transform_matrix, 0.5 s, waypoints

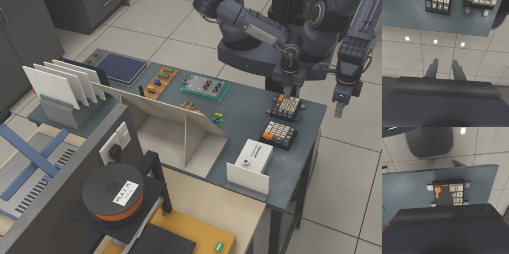R 308 121 44, 0 0 -100, 5 100 0, 0. L 460 318 172, 0 0 -100, -100 5 0, 36. Camera 1436 345 1106, -59 -35 -73, -40 91 -11
right matrix: -0.999 0.054 0.001 0.308 0.054 0.999 -0.004 0.121 -0.002 -0.004 -1.000 0.044; gripper: 0.000
left matrix: -0.050 -0.999 0.001 0.460 -0.999 0.050 -0.004 0.318 0.004 -0.001 -1.000 0.172; gripper: 0.036

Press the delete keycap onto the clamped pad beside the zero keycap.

right matrix: -0.999 0.053 -0.004 0.307 0.053 0.999 -0.002 0.120 0.004 -0.002 -1.000 0.028
left matrix: -0.050 -0.999 0.000 0.459 -0.999 0.050 -0.005 0.318 0.005 0.000 -1.000 0.172
